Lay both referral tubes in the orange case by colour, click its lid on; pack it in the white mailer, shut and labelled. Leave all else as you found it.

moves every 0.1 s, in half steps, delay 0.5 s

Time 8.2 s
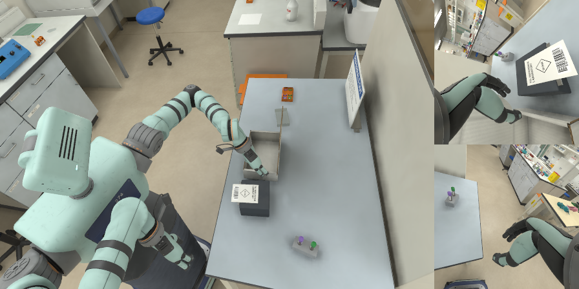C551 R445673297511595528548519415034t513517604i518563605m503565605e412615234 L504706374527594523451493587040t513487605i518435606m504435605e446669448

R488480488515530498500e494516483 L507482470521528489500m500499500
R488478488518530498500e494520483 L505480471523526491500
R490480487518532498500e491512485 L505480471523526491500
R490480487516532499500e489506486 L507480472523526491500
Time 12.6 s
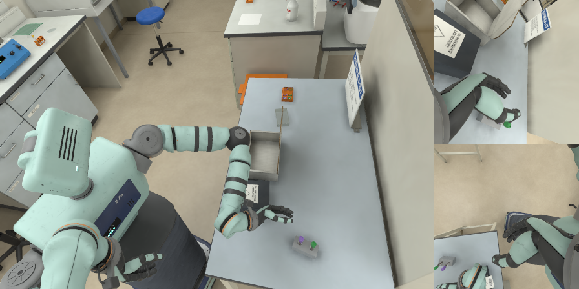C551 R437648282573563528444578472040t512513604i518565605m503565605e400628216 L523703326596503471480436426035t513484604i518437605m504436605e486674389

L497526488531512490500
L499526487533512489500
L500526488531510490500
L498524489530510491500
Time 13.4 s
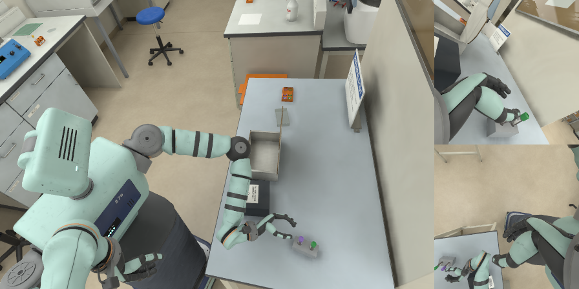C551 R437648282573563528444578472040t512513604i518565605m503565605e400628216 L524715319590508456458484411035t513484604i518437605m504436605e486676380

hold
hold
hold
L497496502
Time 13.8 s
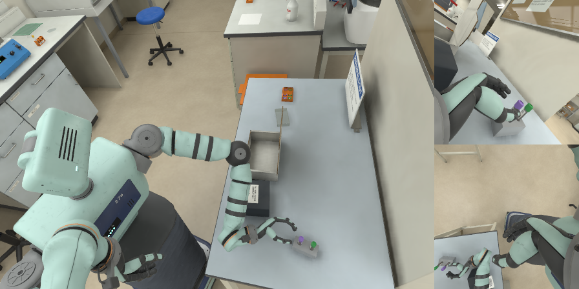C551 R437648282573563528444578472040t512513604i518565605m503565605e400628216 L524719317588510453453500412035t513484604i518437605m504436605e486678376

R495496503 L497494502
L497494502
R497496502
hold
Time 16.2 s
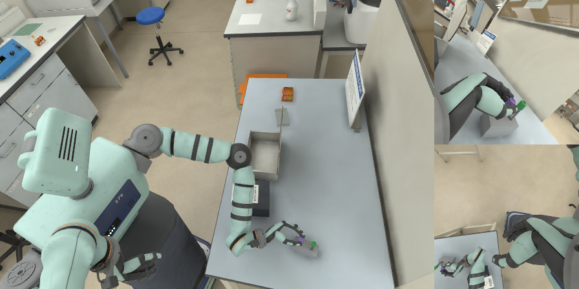C551 R437647283573563528444578472040t512513604i518565605m503565605e400628216 L530719314588511453453500412014t513476605i518451606m504448605e486674371

Lt500503500i500499500m500498500
Lt500503500i500498500m500497500
Lt500503500i500497500m500497500
Lt500503500i500494500m500496500
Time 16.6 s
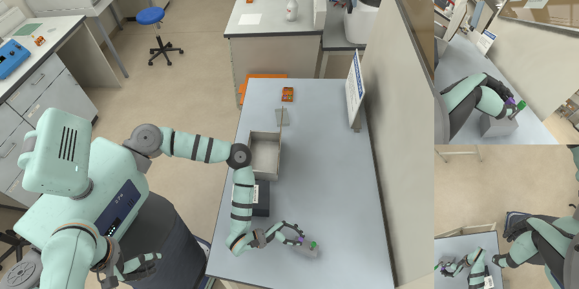C551 R437647283573563528444578472040t512513604i518565605m503565605e400628216 L530719314588511453453500412013t513474604i518450605m504448605e486674371

Lt500501500i500494500
hold
Lm500499500
hold
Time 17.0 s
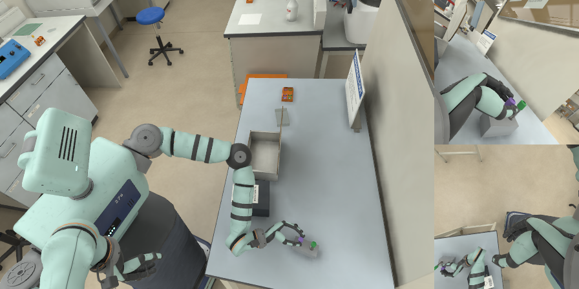C551 R437647283573563528444578472040t512513604i518565605m503565605e400628216 L530719314588511453453500412017t513477604i518449605m504446605e486674371

hold
L499496503t500495500i500506500m500505500
L502496503499500498500
Lt500495500i500506500
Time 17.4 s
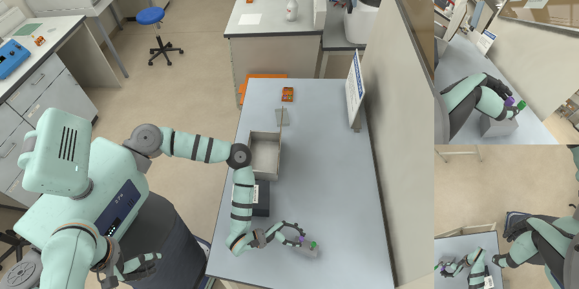C551 R437647283573563528444578472040t512513604i518565605m503565605e400628216 L530719314588511453453500412024t512479604i518443605m504443605e486674371

L498496501t500496500i500506500m500505500
Lt500496500i500506500m500505500
Lt500501500m500505500
Lt500496499i499503499m500500499
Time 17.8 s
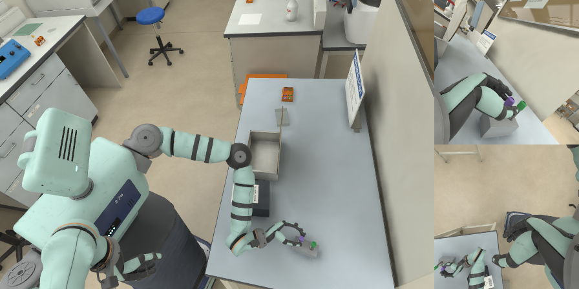C551 R437647283573563528444578472040t512513604i518565605m503565605e400628216 L530719314588511453453500412020t513477604i518445606m504445605e486674371

Lt501491498i499504498m500500499
Lt501490497
Lt501490497i500505498m500502499
Lt501492498m500503499
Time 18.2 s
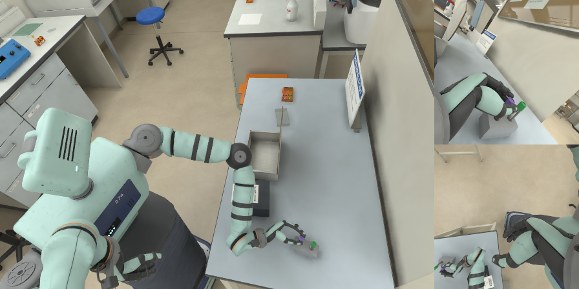C551 R437647283573563528444578472040t512513604i518565605m503565605e400628216 L531719314588510453453500412012t512475605i518451606m504450606e486674371

Lm500504499
Lt501495499i500505499m500503499
Lt500498500i500501500m500501500
Lt500500499i500499500m500499500
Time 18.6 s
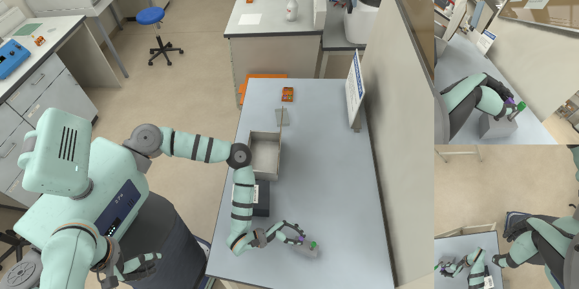C551 R437648283573563528444578472040t512513604i518565605m503565605e400628216 L531719314588510453453500412011t513473604i518450606m504449605e486674371

Lt500501500i500498500m500498500
Lt500501500i500498500m500497500
Lt500502500i500497500m500497500
Lt500505500i500494500m500495500
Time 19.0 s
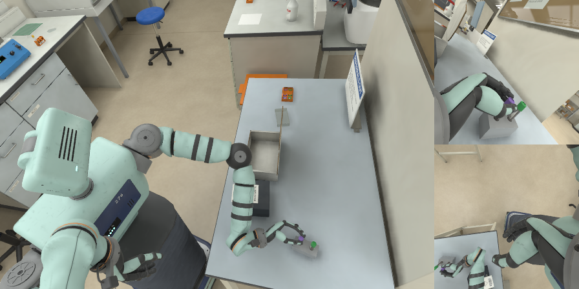C551 R437647283573563528444578472040t512513604i518565605m503565605e400628216 L531719314588510453453500412011t513474605i518451606m503449605e486674371

Lt500504500i500494500
hold
hold
hold
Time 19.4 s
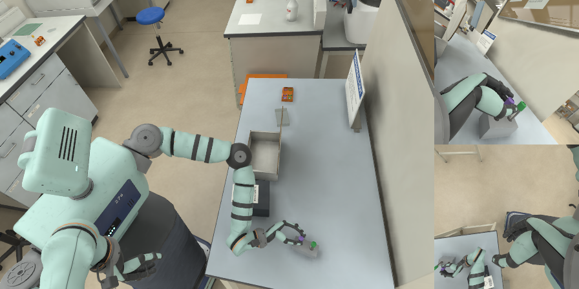C551 R437647283573563528444578472040t512513604i518565605m503565605e400628216 L531719314588510453453500412015t512475605i518448606m503447605e486674371

hold
hold
Li499500499
hold
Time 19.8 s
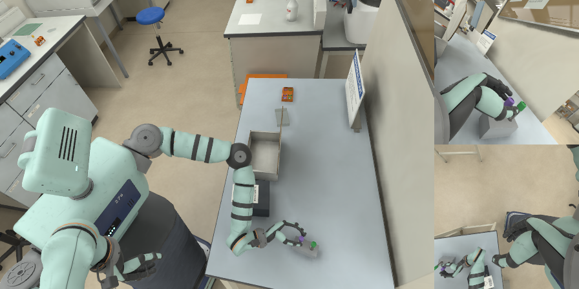C551 R437647283573563528444578472040t512513604i518565605m503565605e400628216 L531719314588510453453500412024t512479605i518442606m503443605e486674371

hold
hold
L494496501t500496500i500502500m500503500
L492494503t500494500i500504500m500505500
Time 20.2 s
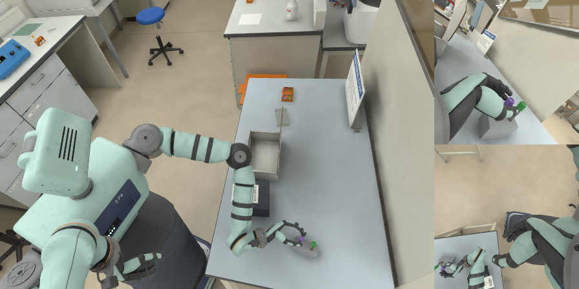C551 R437647283573563528444578472040t512513604i518565605m503565605e400628216 L531719314588510453453500412024t512479605i518442606m503443605e486674371

Lm500505500
Lt500495500i500504500m500505500
Lt500495500i500504500m500505500
Lt501500500m500501500
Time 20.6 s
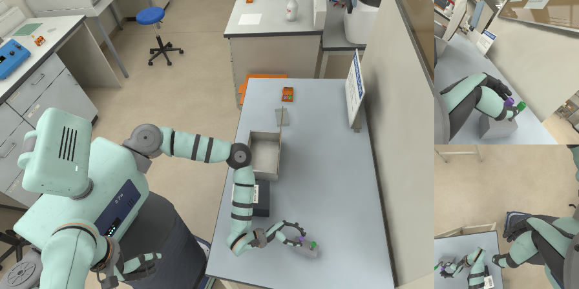C551 R437647283573563528444578472040t512513604i518565605m503565605e400628216 L531719314588510453453500412024t512479605i517442605m503443605e486674371

Li500504500
Lt501495499i500501500m500503499
Lt501489497i500502499m500504498
hold
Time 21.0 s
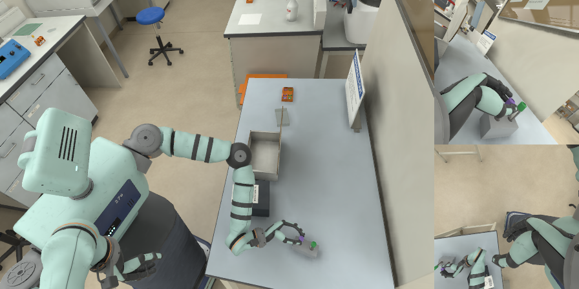C551 R437647283573563528444578472040t512513604i518565605m503565605e400628216 L530719314588510453453500412014t512474605i517446605m503447606e486674372

Li500504499m500504499
Lt500492498
Lt500494499i500504499m500504499
Lt500498499i500501499m500501499
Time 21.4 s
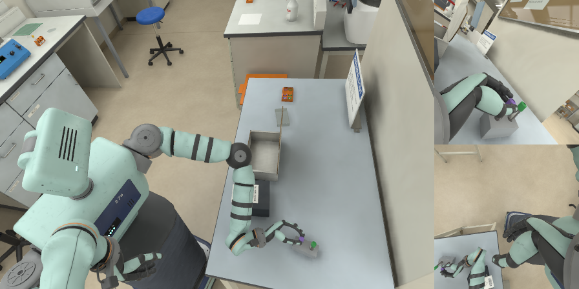C551 R437648283573563528444578472040t512513604i518565605m503565605e400628216 L530719314588510453453500412013t513474605i517448606m503448606e486674372

Lt500501500i500499500m500499500
Li500498500m500498500
Lt500502500i500497500m500498500
Lt500502500i500497500m500497500
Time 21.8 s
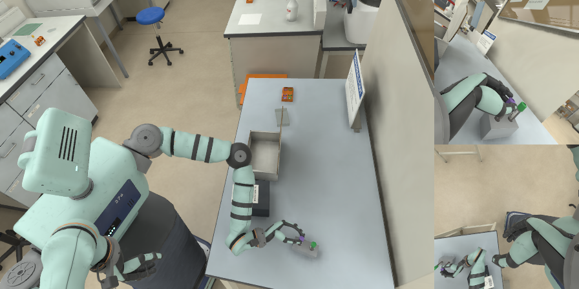C551 R437647283573563528444578472040t512513604i518565605m503565605e400628216 L530719314588510453453500412012t513472605i518448606m503448606e486674372

Lt500503500i500497500m500497500
Lt500503500i500499500
Lm500499499
hold
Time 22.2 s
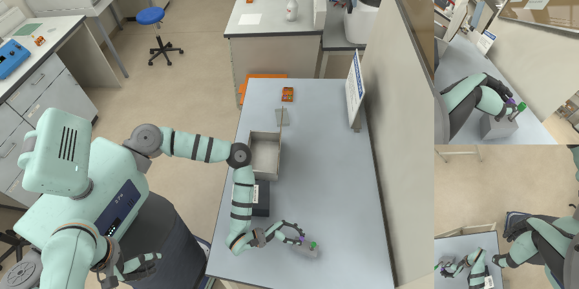C551 R437647283573563528444578472040t512513604i518565605m503565605e400628216 L530719314588510453453500412015t513474605i518446605m503447606e486674372

hold
L498500501
hold
L498500501
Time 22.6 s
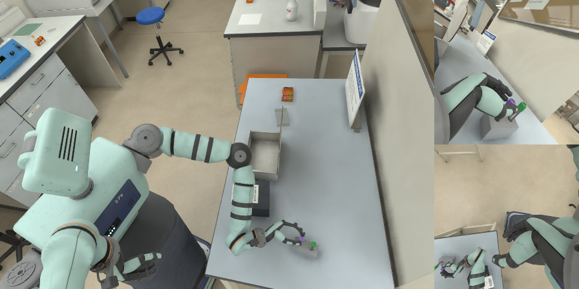C551 R437647283573563528444578472040t512513604i518565605m503565605e400628216 L530719314588510453453500412021t513477605i518443605m503444606e486674372

L498498501
hold
hold
Lt500494500i500505500m501505500
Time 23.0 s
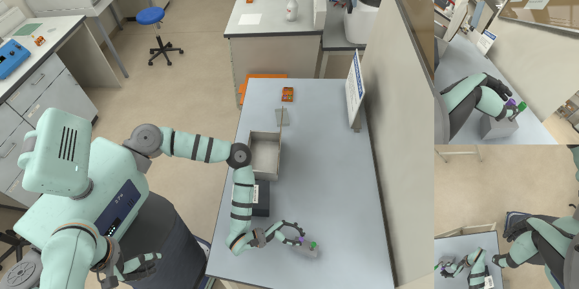C551 R437647283573563528444578472040t512513604i518565605m503565605e400628216 L530719314588510453453500412021t513477605i518444605m503444605e486675371

hold
Lt500494500i500505500
Li500506500m500505500
Lt500496498i500502499m500501499
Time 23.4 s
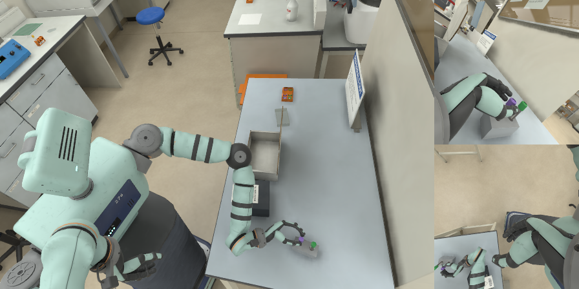C551 R437647283573563528444578472040t512513604i518565605m503565605e400628216 L530719314588510453453500412021t513477605i518444605m503444605e486675371

Lt501491497i500504498m500502499
Lm500501499
Li500505499m500502499
Lm500503499
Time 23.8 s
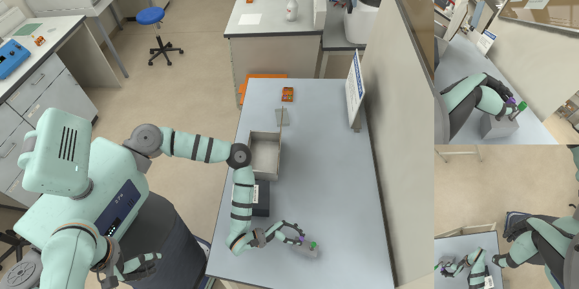C551 R437647283573563528444578472040t512513604i518565605m503565605e400628216 L530719314588510453453500412014t513474605i518447606m504448605e486675371

hold
hold
hold
hold
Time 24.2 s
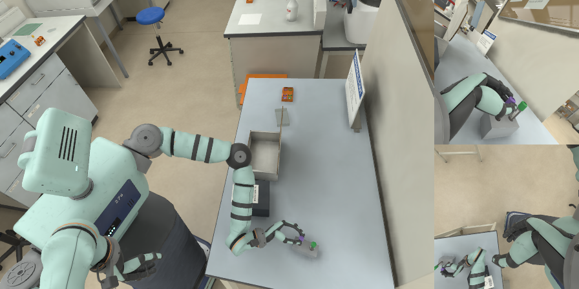C551 R437648283573563528444578472040t512513604i518565605m503565605e400628216 L530719314588510453453500412012t513472604i518448605m504448605e486675371

hold
hold
hold
L498476501t501489497i499508497m500504498
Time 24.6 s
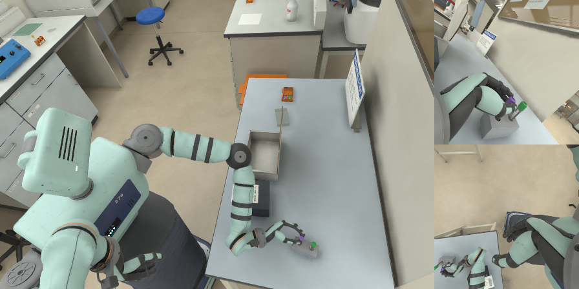C551 R437647283573563528444578472040t512513604i518565605m503565605e400628216 L530719314588510453453500412012t513472604i518448606m504448605e486675371

L498454501t501486496i499510497m500505498
L497440502
L496430500e510458513
L490422504502500499500m500505498
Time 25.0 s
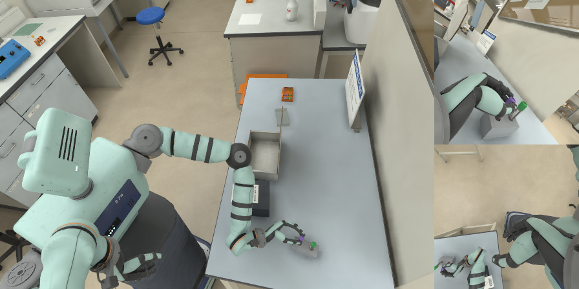C551 R437647283573563528444578472040t512513604i518565605m503565605e400628216 L530719314588510453453500412012t513472604i518448606m504448605e486675371

L485418507
L487432506500500500500
L490452504
L495474503
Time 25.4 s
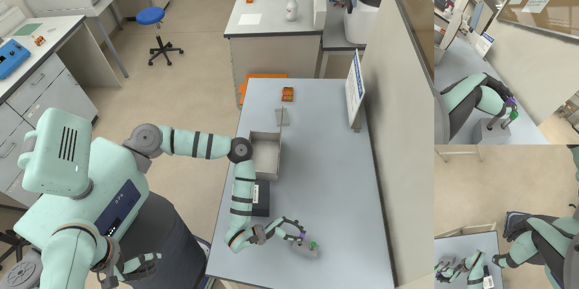C551 R437647283573563528444578472040t512513604i518565605m503565605e400628216 L530710315588510453453500412011t512472605i518448606m504448605e487671374

L497490502
hold
hold
B499503497
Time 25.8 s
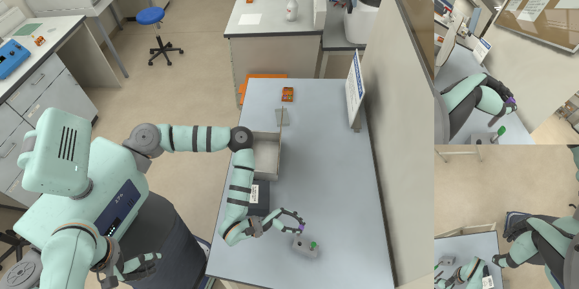C551 R436647283573563528444578472040t512513604i518565605m503565605e400628216 L528694315588511453453500412011t512472605i518448606m503448605e489662379

B494513487
B489526475
B484539464
B481548456
